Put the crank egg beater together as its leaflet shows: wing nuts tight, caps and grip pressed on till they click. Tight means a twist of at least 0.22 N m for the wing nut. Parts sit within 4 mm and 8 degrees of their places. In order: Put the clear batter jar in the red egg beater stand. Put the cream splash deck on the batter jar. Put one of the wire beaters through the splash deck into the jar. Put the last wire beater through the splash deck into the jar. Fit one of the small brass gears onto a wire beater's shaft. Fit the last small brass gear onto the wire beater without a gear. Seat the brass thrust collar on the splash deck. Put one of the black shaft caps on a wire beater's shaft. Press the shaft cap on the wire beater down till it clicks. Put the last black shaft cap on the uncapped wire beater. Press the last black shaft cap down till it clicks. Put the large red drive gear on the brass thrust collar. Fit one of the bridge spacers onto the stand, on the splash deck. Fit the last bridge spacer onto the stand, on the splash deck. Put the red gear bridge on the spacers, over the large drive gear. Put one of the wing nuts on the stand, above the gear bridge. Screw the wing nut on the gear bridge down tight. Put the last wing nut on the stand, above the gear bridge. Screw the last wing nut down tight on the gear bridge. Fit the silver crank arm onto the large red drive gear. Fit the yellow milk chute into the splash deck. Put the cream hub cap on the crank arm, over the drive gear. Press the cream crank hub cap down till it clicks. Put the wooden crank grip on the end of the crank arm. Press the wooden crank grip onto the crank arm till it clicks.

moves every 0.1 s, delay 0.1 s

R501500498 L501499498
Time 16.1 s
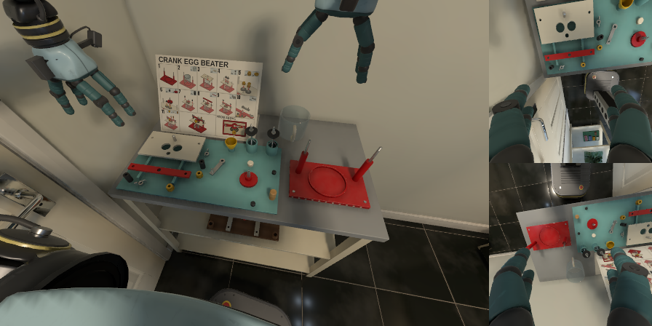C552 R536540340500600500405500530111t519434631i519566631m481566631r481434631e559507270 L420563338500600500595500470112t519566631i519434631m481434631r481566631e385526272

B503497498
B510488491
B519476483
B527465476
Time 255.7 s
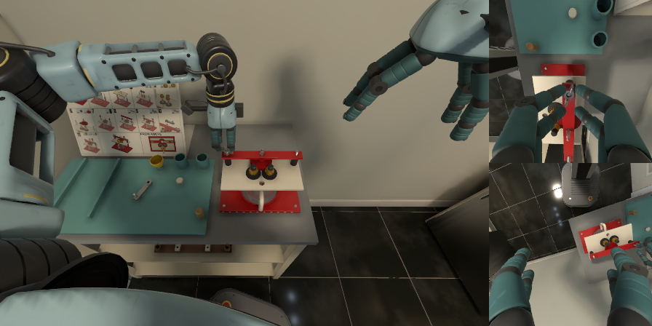C552 R555540305500600500405500530111t519434631i519566631m481566631r481434631e593497240 L487593342500600500490500599012t519514631i519486631m481486631r481514631e416536313

L501500498499423500500
L500499498499427500500
L501499499500446500500
L500499499500468500500
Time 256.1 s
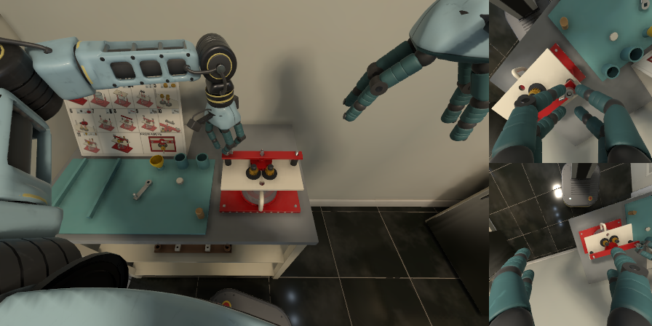C552 R555541305500600500405500530111t519434631i519566631m481566631r481434631e594497240 L487593342501600500427501568012t519514631i519486631m481486631r481514631e416534312

hold
hold
hold
hold
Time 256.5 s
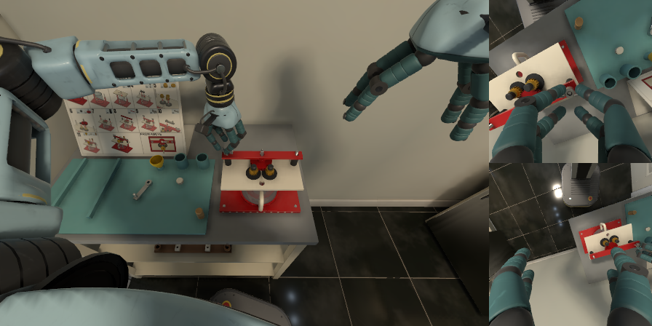C552 R555541305500600500405500530111t519434631i519566631m481566631r481434631e594497240 L487593342501600500411501545012t519514631i519486631m481486631r481514631e416534312

Lt500494500i500505500m500505500r500495500
hold
Lt500494500i500505500m500505500r500495500
Lt500494500i500505500m500505500r500494500
L500500499i500505500m500505500r500494500
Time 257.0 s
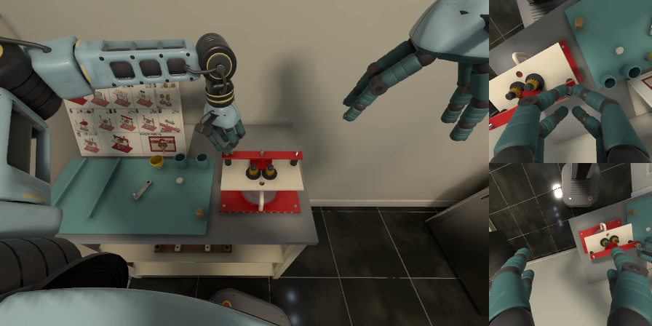C552 R555541305500600500405500530111t519434631i519566631m481566631r481434631e594497240 L487593342501600500411501545002t519509632i519490631m481490631r481510631e416534312

L500505499i500505500m500505500
L500510499500504500500t500495498i500507498m500506498r500494498
L501513498500524500500t500496498i500506498m500505498r500495498
L501513497501548500500i500505498m500504498r500496498e501506502
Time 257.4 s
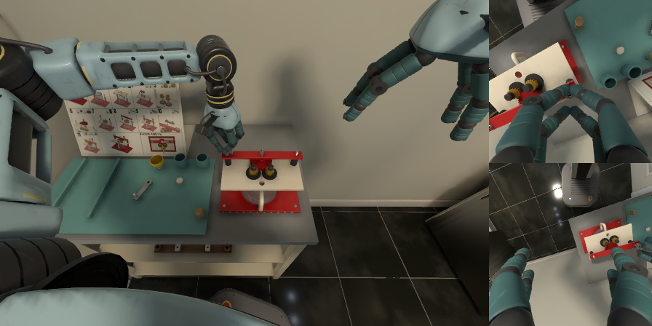C551 R555541305500600500405500530111t519434631i519566631m481566631r481434631e594497240 L487594342501600500411501546000t519506632i519493632m481493632r481506632e416535312

L501509497501565500500r500496498e502505502
L500505498501573500500m500504498r500495498e500504501
L500501498501576500500i500506497m500505498e500505501
L500501499501577500500
